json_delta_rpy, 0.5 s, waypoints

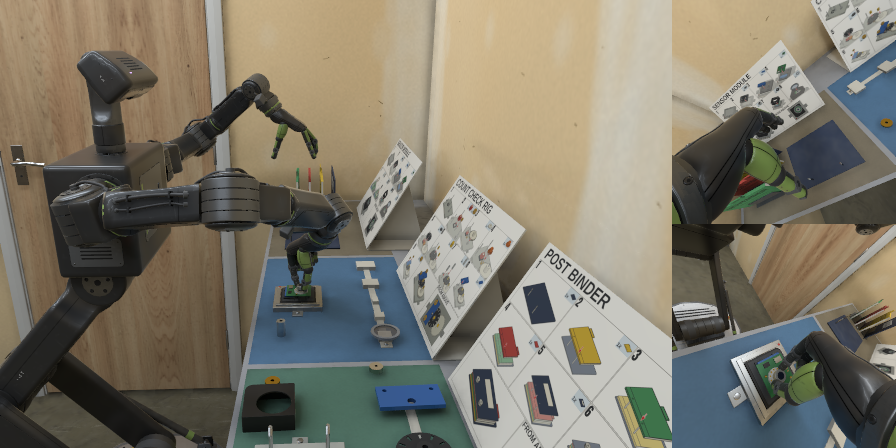R 430 -51 48, -1 -1 -100, -54 84 0, 8, tips 16 29 124, 16 60 126, 7 45 63, -10 43 56, -22 41 51. L 412 383 265, 1 0 -100, -100 0 -1, 96, tips 15 12 123, 21 -106 124, 4 -106 125, -13 -107 122, -28 -104 102. Base. Camera 446 -1166 565, 6 95 -32, 100 -6 1

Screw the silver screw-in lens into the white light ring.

{"right": {"position": {"x": 1.1, "y": 1.0, "z": -0.9}, "rotation": {"roll": 0.3, "pitch": -0.4, "yaw": -0.1}, "grip": 0.21, "thumb": {"thumb_x": -0.3, "thumb_y": -8.1, "thumb_z": 0.2}, "index": {"index_x": -1.0, "index_y": 11.5, "index_z": 0.1}, "middle": {"middle_x": 0.0, "middle_y": 0.0, "middle_z": 2.0}, "ring": {"ring_x": 0.0, "ring_y": -1.0, "ring_z": 2.0}, "little": {"little_x": 0.0, "little_y": -1.0, "little_z": 3.0}}, "left": {"position": {"x": 0.5, "y": 0.7, "z": -0.5}}}
